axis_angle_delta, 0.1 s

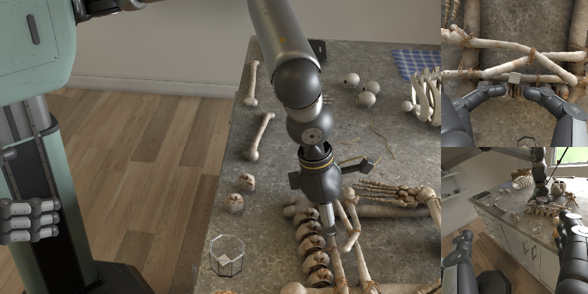R 492 -89 305, -5 97 -24, 99 3 -10, 126, tips 0 -75 145, 23 74 147, 0 74 147, -23 74 147. L 652 381 75, 15 21 -97, 78 -62 -1, 23, tips 0 21 129, 23 -102 129, 0 -19 131, -23 -102 129. Camera 1032 -155 719, -64 48 -60, 60 80 -1

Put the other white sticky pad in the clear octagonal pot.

right position: 0.0 0.0 0.0; rotation: -0.06 -1.00 -0.02 0.1
left position: 0.2 0.3 -1.2; rotation: -0.47 -0.59 0.65 0.2; thumb: 0.0 0.0 0.0; index: 0.0 0.0 0.0; middle: 0.0 0.0 0.0; ring: 0.0 0.0 0.0
